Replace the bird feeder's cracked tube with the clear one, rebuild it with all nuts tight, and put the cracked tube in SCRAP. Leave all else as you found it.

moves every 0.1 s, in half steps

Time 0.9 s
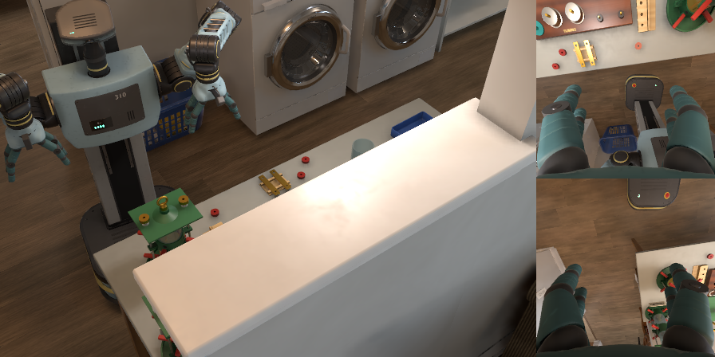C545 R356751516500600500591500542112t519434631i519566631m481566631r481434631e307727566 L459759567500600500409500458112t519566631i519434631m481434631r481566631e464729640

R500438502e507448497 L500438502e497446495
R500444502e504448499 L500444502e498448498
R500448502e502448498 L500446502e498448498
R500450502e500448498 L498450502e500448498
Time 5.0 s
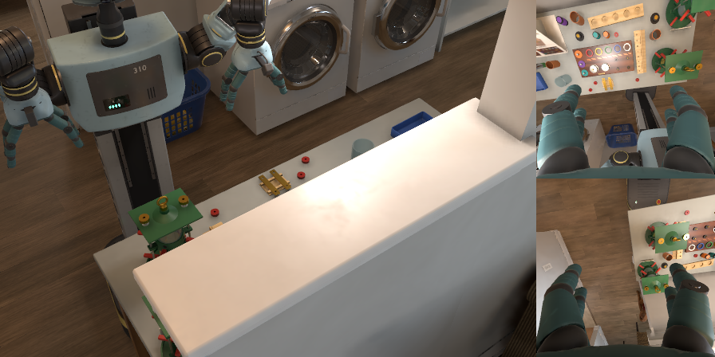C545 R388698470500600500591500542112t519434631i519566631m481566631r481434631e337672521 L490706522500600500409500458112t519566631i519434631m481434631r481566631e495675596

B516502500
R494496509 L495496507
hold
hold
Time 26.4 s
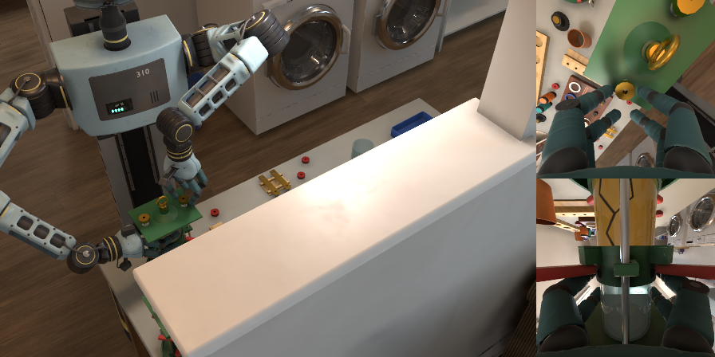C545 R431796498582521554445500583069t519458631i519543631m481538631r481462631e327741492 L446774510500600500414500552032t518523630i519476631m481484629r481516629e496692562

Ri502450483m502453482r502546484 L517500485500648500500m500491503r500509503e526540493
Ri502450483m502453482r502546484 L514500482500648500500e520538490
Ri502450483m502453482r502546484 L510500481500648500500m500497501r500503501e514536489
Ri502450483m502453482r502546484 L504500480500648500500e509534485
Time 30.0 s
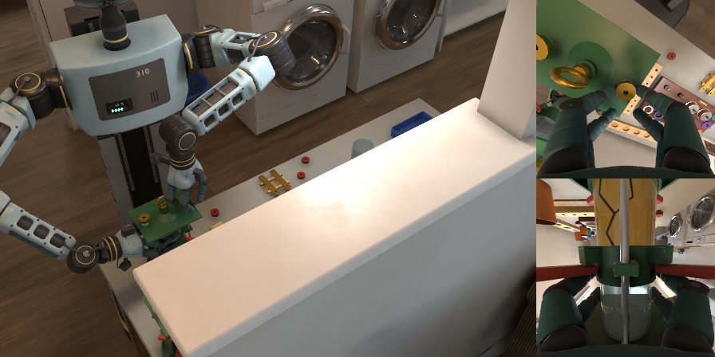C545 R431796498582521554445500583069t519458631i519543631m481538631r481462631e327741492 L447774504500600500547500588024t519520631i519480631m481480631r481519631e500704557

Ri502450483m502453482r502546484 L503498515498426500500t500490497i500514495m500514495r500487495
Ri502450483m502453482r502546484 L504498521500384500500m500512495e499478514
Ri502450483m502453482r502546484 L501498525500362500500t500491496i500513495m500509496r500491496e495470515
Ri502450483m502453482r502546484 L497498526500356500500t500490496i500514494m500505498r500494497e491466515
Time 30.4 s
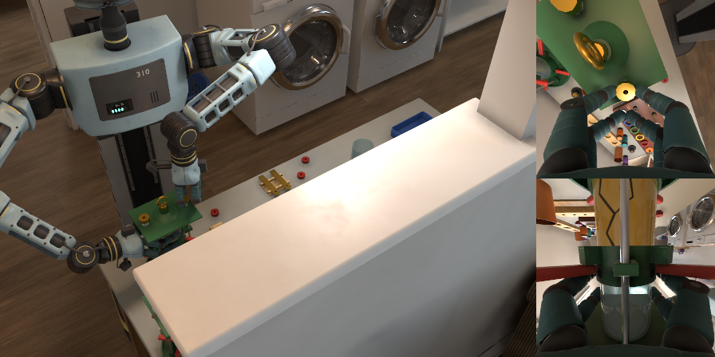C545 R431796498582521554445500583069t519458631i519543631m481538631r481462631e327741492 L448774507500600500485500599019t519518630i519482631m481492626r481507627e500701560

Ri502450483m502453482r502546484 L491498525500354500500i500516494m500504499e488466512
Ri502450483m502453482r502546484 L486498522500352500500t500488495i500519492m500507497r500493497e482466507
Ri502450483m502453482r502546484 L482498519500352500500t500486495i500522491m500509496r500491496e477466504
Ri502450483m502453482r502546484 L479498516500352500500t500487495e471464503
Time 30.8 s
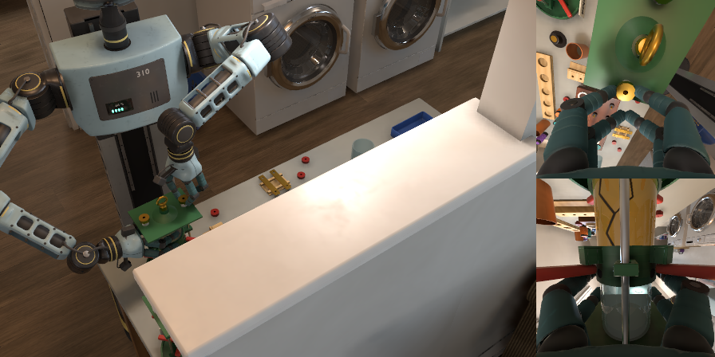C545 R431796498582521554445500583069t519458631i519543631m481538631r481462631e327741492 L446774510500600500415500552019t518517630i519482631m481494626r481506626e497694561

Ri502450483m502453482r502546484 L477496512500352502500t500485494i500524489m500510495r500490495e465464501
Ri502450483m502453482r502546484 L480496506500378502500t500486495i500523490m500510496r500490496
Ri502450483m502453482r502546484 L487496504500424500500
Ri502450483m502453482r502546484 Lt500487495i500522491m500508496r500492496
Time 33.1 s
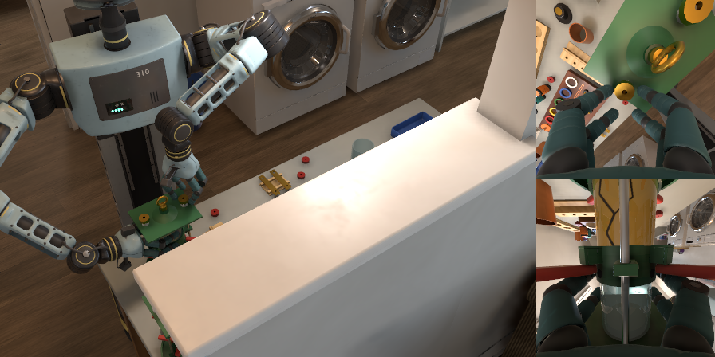C545 R431796498582521554445500583069t519458631i519543631m481538631r481462631e327741492 L445774510500600500409500542032t518523631i519475631m481481630r481518630e496693561

Ri502450483m502453482r502546484 L521498488500646500500i500500499m500494501e525536495
Ri502450483m502453482r502546484 L517498485500648500500i500501500r500504501e520538492
Ri502450483m502453482r502546484 L512498482500648500500e514536489
Ri502450483m502453482r502546484 L506500481500648500500r500502501e511536486
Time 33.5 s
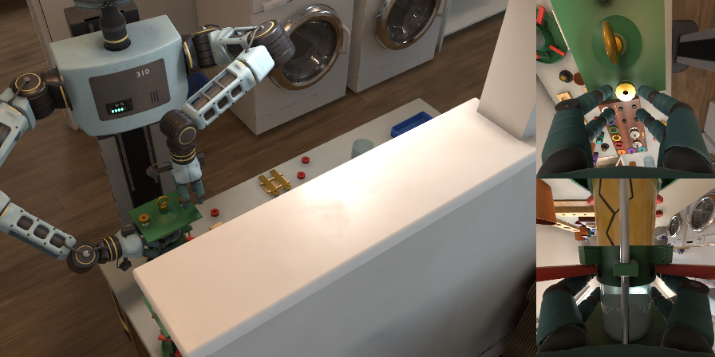C545 R431796498582521554445500583069t519458631i519543631m481538631r481462631e327741492 L448773507500600500474500597032t518524631i519476631m481477631r481523631e500698560

Ri502450483m502453482r502546484 L502500480500648500500e505534483
Ri502450483m502453482r502546484 L498500481500640500500t500495500i500505500m500504500r500496500e501530482
Ri502450483m502453482r502546484 L496500487500598500500r500495500
Ri502450483m502453482r502546484 Lt500495500i500506500r500495500
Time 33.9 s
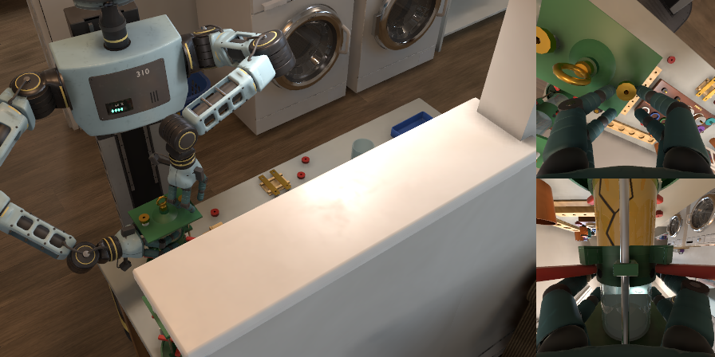C545 R431796498582521554445500583069t519458631i519543631m481538631r481462631e327741492 L447774504500600500545500590025t518520631i519479631m481480631r481520631e500703558

Ri502450483m502453482r502546484 Lt500499500i500502500m500500501r500499500
Ri502450483m502453482r502546484 L501498504498494500500t500495499i500507498m500506499r500494498
Ri502450483m502453482r502546484 L504498511498452500500t500490496i500514494m500514495r500486495
Ri502450483m502453482r502546484 L505498517500406500500t500484493i500522490m500522490r500478490
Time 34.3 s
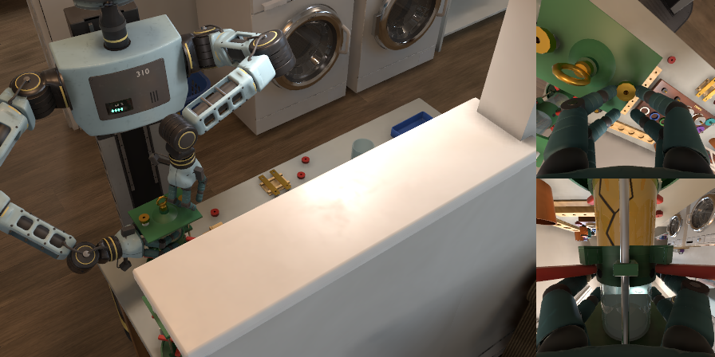C545 R431796498582521554445500583069t519458631i519543631m481538631r481462631e327741492 L448774504500600500534500594019t518518631i519483631m481488629r481511628e500703558

Ri502450483m502453482r502546484 L502498523500370500500i500522490e497474514
Ri502450483m502453482r502546484 L499498526500356500500t500484494i500524489m500513494r500488494e493468515
Ri502450483m502453482r502546484 L493498525500354500500i500523490m500509496r500491496e489464514
Ri502450483m502453482r502546484 L489498524500352500500e486464511
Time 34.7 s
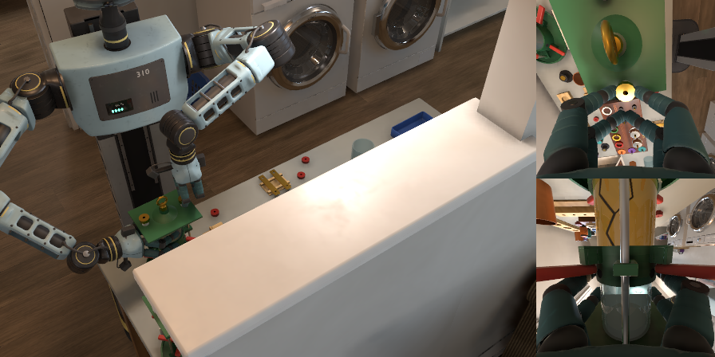C545 R431796498582521554445500583069t519458631i519543631m481538631r481462631e327741492 L447774508500600500454500589018t518517630i519483631m481494626r481506626e500699560

Ri502450483m502453482r502546484 L486498522500352502500t501486495i500523490e480466506
Ri502450483m502453482r502546484 L481496517500352500500t501487495i500521491m500508497r500492497e475464503
Ri502450483m502453482r502546484 L479496512500354500500t500488496i500520492m500506498r500494498e467464500
Ri502450483m502453482r502546484 L478498508500362500500t500491498i500515495m500504499r500496499e464466499
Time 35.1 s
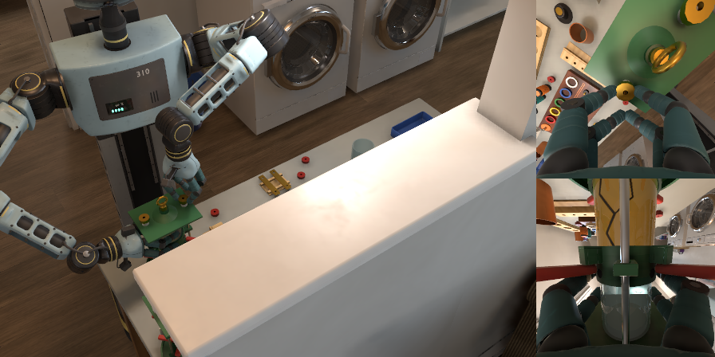C545 R431796498582521554445500583068t519458631i519543631m481538631r481462631e327741492 L444774510500600500403500522018t518517630i519482631m481494627r481506627e496692561

Ri502450483m502453482r502546484 L483498505500402500500t500497499i500505498m500502499r500499499
Ri502450483m502453482r502546484 L491498504500456500500t500501500i500499500m500499500r500501500
Ri502450483m502453482r502546484 L506498503500530500500t500503500i500498500m500497500r500503500
Ri502450483m502453482r502546484 L516498503500590502500t500505500i500496500m500495500r500504500
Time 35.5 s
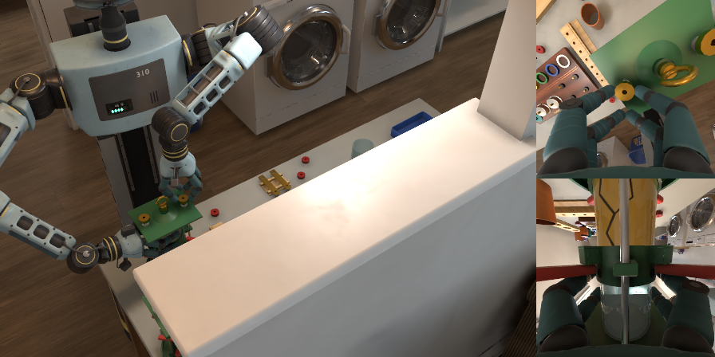C545 R431796498581521554445500583068t519458631i519543631m481538631r481462631e327741492 L443773511500600500400500504023t518519631i519479631m481492627r481508627e493689561

Ri502450483m502453482r502546484 L523500498500630502500t500506500i500495500m500489502r500511502e537536499
Ri502450483m502453482r502546484 L522500494500644500500t500504500m500488503r500512503e533538496
Ri502450483m502453482r502546484 L521500488498648500500i500499500m500489503r500511503e525536495
Ri502450483m502453482r502546484 L515500485498648500500m500493502r500508502e520538492
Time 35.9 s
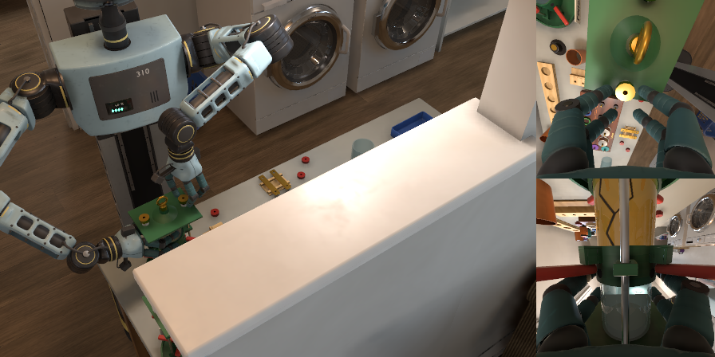C545 R431796498582521554445500583068t519458631i519543631m481538631r481462631e327741492 L447773509500600500436500577032t518524631i519475631m481480630r481520630e498696561

Ri502450483m502453482r502546484 L512498482500648500500m500495501e514538489
Ri502450483m502453482r502546484 L508500481500646500500r500503501e507536483
Ri502450483m502453482r502546484 L502500478500646500500e503532482
Ri502450483m502453482r502546484 L498500481500640500500t500496501i500505500m500504501r500496501
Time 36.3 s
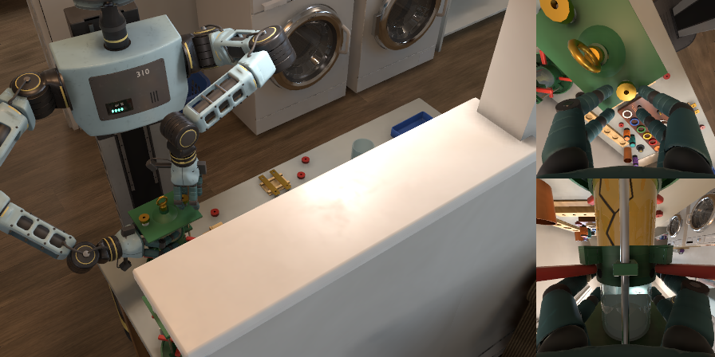C545 R431796498582521554445500583068t519458631i519543631m481538631r481462631e327741492 L448774505500600500517500599031t518524631i519476631m481477631r481523631e500701559

Ri502450483m502453482r502546484 L496498487498600500500t500496500r500495500
Ri502450482m502453482r502546483 Lt500495500i500505500m500504500r500495500
Ri502450482m502453481r502546483 Lt500498499i500502499r500498499
Ri502450483m502453482r502546484 L501500504500494500500t500494498i500509497m500509497r500491497
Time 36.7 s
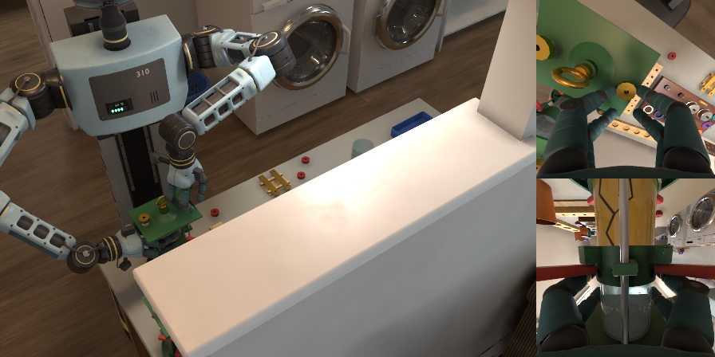C545 R431796498582521554445500583068t519458631i519543631m481538631r481462631e327741492 L447773504500600500548500588024t518520631i519481631m481481631r481518631e500704558

Ri502450483m502453482r502546484 L502500511500450500500t500488496i500517493m500517493r500483493
Ri502450483m502453482r502546484 L503498517500404500500t500484494i500523490m500522490r500478490
Ri502450482m502453482r502546483 L502498523500370500500m500516492r500484492e497472514
Ri502450482m502453482r502546483 L499498524500358500500t500483494i500523490m500511495r500489495e493466515
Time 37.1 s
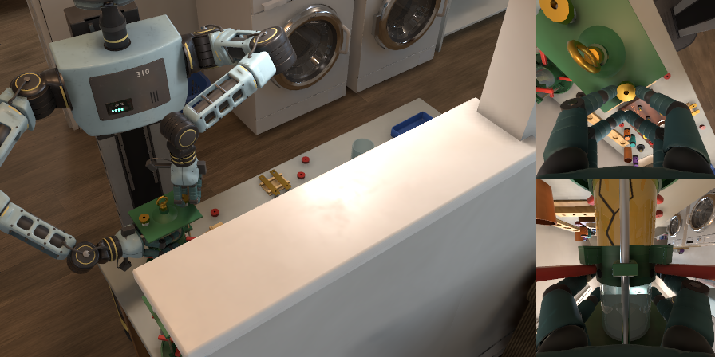C545 R431796498581521554445500583068t519458631i519543631m481538631r481462631e327741492 L448774506500600500495500600019t518519630i519483630m481494626r481505626e501702559

Ri502450483m502453482r502546484 L495498526500354500500e490464512
Ri502450483m502453482r502546484 L489498524500352500500t500484494e486466510
Ri502450483m502453482r502546484 L484498521500352500500e480466506
Ri502450482m502453482r502546483 L481498517500352500500e475464505
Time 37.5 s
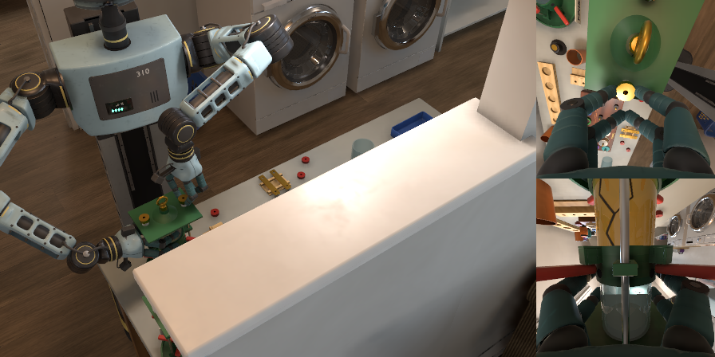C545 R431796498581521554445500583068t519458631i519543631m481538631r481462631e327741492 L446774510500600500421500561019t518518630i519482630m481494626r481505626e498696561

Ri502450482m502453482r502546483 L477498512500352502500t500486495i500522491m500509496r500492496e467464502
Ri502450483m502453482r502546484 L478498508500360502500t500490497i500516494m500506497r500494497e465466499
Ri502450483m502453482r502546484 L483498505500402500500t500497499i500506498m500502499r500498499
Ri502450483m502453482r502546484 L491498504500456500500t500501500i500499500m500499500r500501500
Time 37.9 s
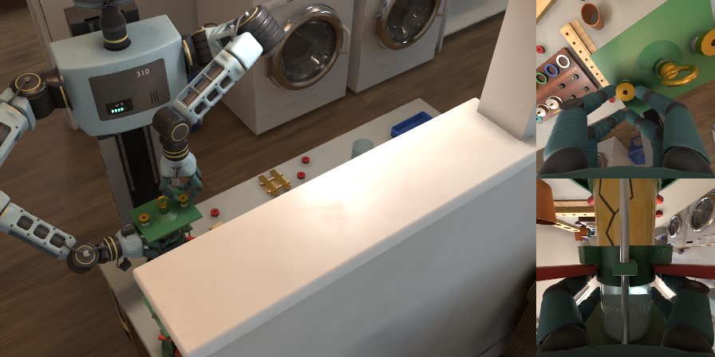C545 R431796498581521554445500583068t519458631i519543631m481538631r481462631e327741492 L443773511500600500400500493021t518518630i519481631m481493627r481506627e493690562

Ri502450482m502453482r502546483 L506498503500532500500t500503500i500498500m500497500r500503500
Ri502450482m502453482r502546483 L516498501500592500500t500505500i500496500m500495500r500505500
Ri502450482m502453482r502546483 L521500498500630500500m500496500e535538499
Ri502450483m502454482r502546484 L522500494500644500500t500502500i500498500m500494501r500506501e531538496
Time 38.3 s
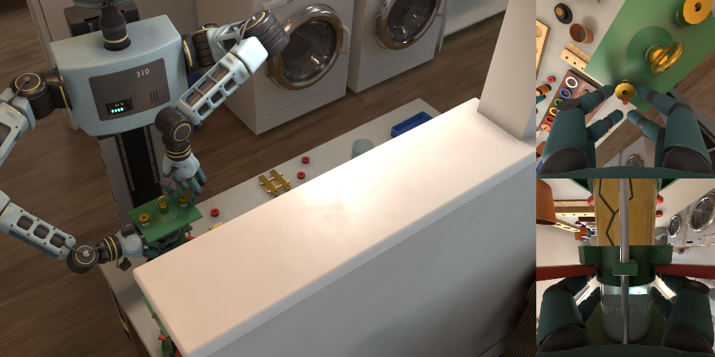C545 R431796498582521554445500583068t519458631i519543631m481538631r481462631e327741492 L445773510500600500409500542030t518523630i519477631m481489627r481510627e496693561

Ri502450483m502453482r502546484 L520500490500646500500m500491503r500510503e525538495
Ri502450482m502453482r502546483 L517498485500648500500t500501500m500490503r500510503e520538492
Ri502450482m502453482r502546483 L512500482500648500500m500492503r500509503e514538489
Ri502450483m502453482r502546484 L506500479500648500500m500494502r500506502e509534485
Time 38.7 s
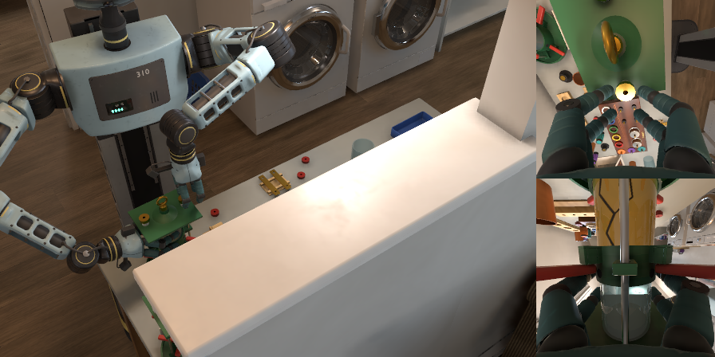C545 R431796498582521554445500583068t519458631i519543631m481538631r481462631e327741492 L448773507500600500474500597031t518524631i519477631m481479630r481520630e500699560

Ri502450483m502453482r502546484 L502500478500646500500i500499500r500504501e503532482
Ri502450482m502453482r502546483 L498500481500638500500t500496501i500505500m500504501r500497501e501530482
Ri502450482m502453482r502546483 L496498489500598500500m500504500e500522488
Ri502450482m502453482r502546483 L497498495498552500500t500496500m500505500e501512494
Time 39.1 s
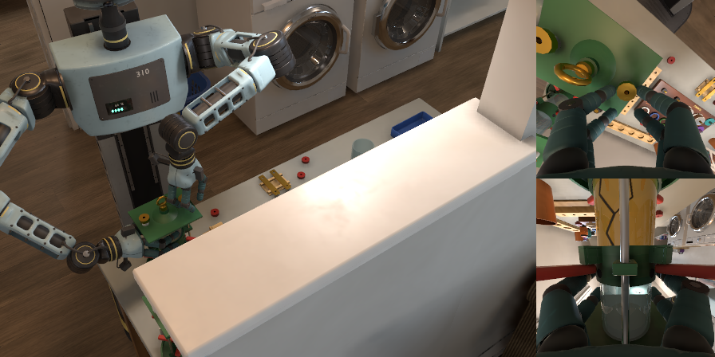C545 R431796498582521554445500583068t519458631i519543631m481538631r481462631e327741492 L447773504500600500544500590024t518521631i519480631m481481631r481520631e500704558

Ri502450483m502453482r502546484 Lm500503499r500498499
Ri502450483m502453482r502546484 L501500504500494500500t500494498i500509497m500509497r500491497
Ri502450482m502454482r502546483 L504500509500452500500t500491497i500513495m500513495r500487495
Ri502450482m502454482r502546483 L505500517500404500500t500493498i500510497m500509497r500492497e500482510
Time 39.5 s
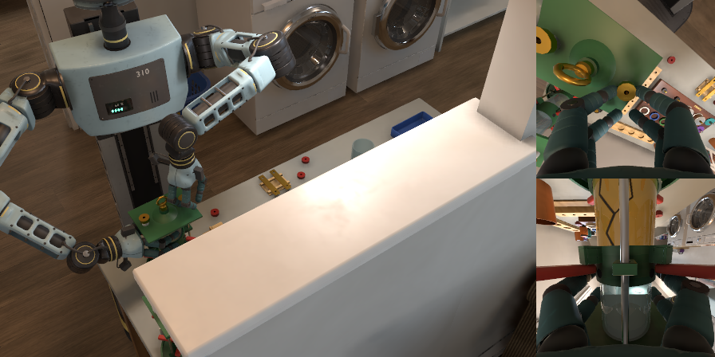C545 R431796498581521554445500583068t519458631i519543631m481538631r481462631e327741492 L447773504500600500534500594020t518519631i519483630m481490628r481510628e500704558

Ri502450482m502453482r502546483 L504498523500370500500t500492498i500511497m500507498r500494498e499472516
Ri502450483m502453482r502546484 L499498526500356500500e495468515
Ri502450483m502453482r502546484 L495498526500354500500t500490497i500513495m500504499r500496499e491468513
Ri502450482m502453482r502546483 L489498524500354500500i500515494m500504498r500495498e486466510
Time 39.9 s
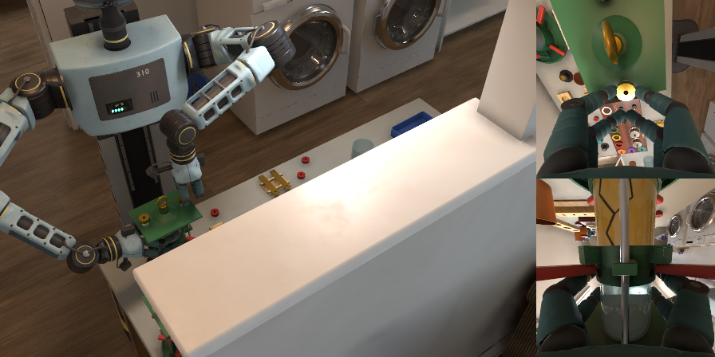C545 R431796498581521554445500583068t519458631i519543631m481538631r481462631e327741492 L447773508500600500454500589019t518518631i519482631m481494627r481507627e500699560

Ri502450482m502453482r502546483 L486498522500354500500t501489496i500516494m500505498r500494498e480464506
Ri502450482m502453482r502546483 L480498519500352500500t501490497m500504499r500496499e475464505
Ri502450483m502453482r502546484 L477498514500352500500t501491497i500514495m500503499r500497499e469464502
Ri502450483m502453482r502546484 L478498508500360500500t500493498i500512496m500501500r500499500e465466499
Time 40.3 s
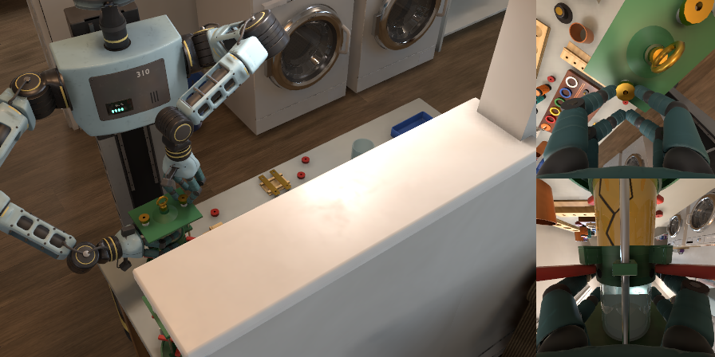C545 R431796498581521554445500583068t519458631i519543631m481538631r481462631e327741492 L444773511500600500403500522019t519517631i519482631m481494627r481507628e496693561

Ri502450483m502453482r502546484 L483498505500400500500t500495499i500510497m500498501r500501501
Ri502450482m502454482r502546483 L491498502t500496499i500508497m500496501r500503501
Ri502450482m502453482r502546483 Lt500497499i500506498m500495501r500505501
Ri502450483m502453482r502546484 Lt500498500i500505499m500495502r500505502
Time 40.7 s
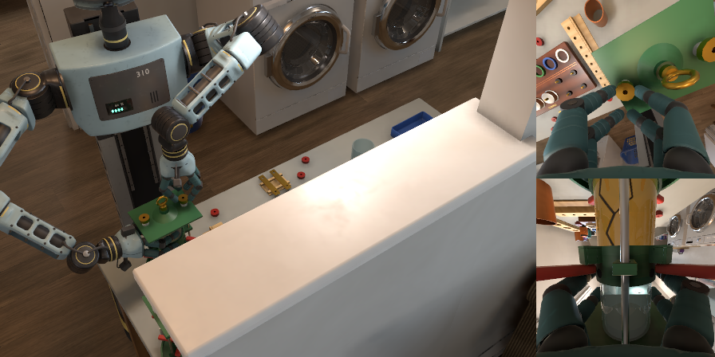C545 R431796498581521554445500583068t519458631i519543631m481538631r481462631e327741492 L443773511500600500401500489021t518518631i519481631m481490629r481510629e492689561

Ri502450483m502453482r502546484 Li500505499r500504502
Ri502450483m502453482r502546484 Lt500497499i500507498m500499500r500501500
Ri502450483m502453482r502546484 Lt500498500i500504499
Ri502450483m502453482r502546484 Lt500500499i500501500m500501499r500499499
Ri502450483m502453482r502546484 L506502503498526500500t500502500i500498500m500499500r500501500
Ri502450483m502453482r502546484 L512502502498572500500t500504500i500496500m500496500r500504500
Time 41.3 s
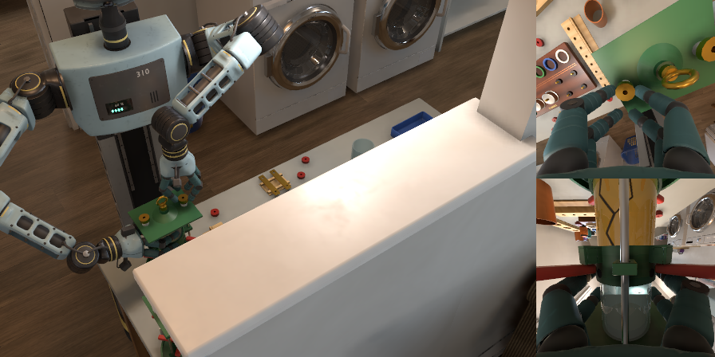C545 R431796498581521554445500583068t519458631i519543631m481538631r481462631e327741492 L443773511500600500400500492023t518519631i519480632m481488629r481512629e493689561

Ri502450483m502454482r502546484 L518500499500616500500t500506500i500494500m500491501r500509501
Ri502450483m502454482r502546484 L521500496500638500500m500490501r500509501e533538498
Ri502450483m502453482r502546484 L522500492500646500500t500502500i500499500r500508502e529538497
Ri502450483m502453482r502546484 L519500487500648500500m500495501r500505501e523536494
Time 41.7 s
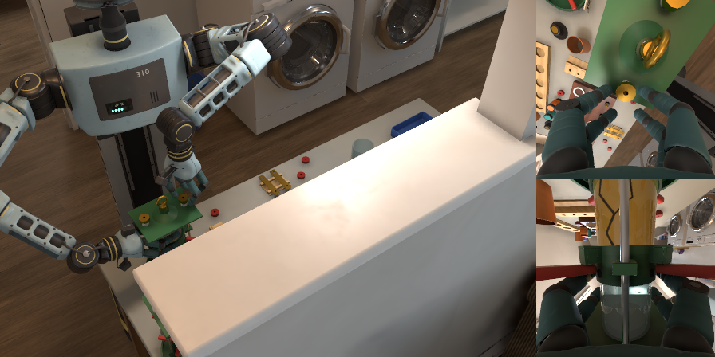C545 R431796498581521554445500583068t519458631i519543631m481538631r481462631e327741492 L446774510500600500421500561033t518524631i519475632m481479630r481521630e498695561

Ri502450483m502453482r502546484 L513498484500648500500m500497501e516536489
Ri502450483m502454482r502546484 L510500481500648500500r500502500e511536486
Ri502450483m502454482r502546484 L506500481500646500500e507534485
Ri502450483m502453482r502546484 L500500480500648500500e501532482
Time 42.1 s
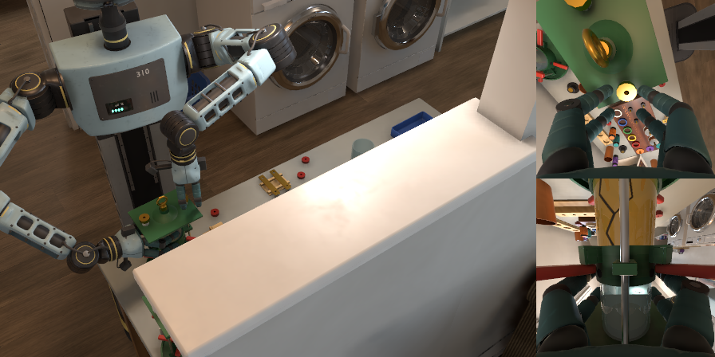C545 R431796498582521554445500583068t519458631i519543631m481538631r481462631e327741492 L448774506500600500495500600032t518524631i519476632m481477631r481524631e501701559

Ri502450483m502453482r502546484 L495498483500622500500t500495500i500506499m500504500r500495500
Ri502450483m502453482r502546484 L496500491500574500500r500495500
Ri502450483m502453482r502546484 Lt500495500i500506500m500504500
Ri502451483m502453482r502546484 Lt500499500i500501500m500501500r500499500
